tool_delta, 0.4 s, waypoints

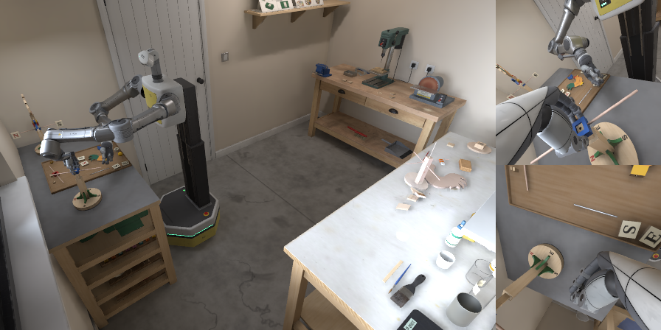R -882 1062 1478, 29 10 -95, -7 99 8, 0, tips 18 45 133, 26 56 135, 7 53 135, -11 45 65. L -955 991 1297, 5 100 -2, 23 -3 -97, 29, tips 15 -29 134, 26 -75 135, 7 -75 135, -11 -47 60. Base. Camera 2081, 0 59 81, 100 0 0

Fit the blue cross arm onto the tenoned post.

R500500500t500502500i499499500m500500500r500500500 L498500529503497500485t500484496i499509498m499508497r500500500 B500500500
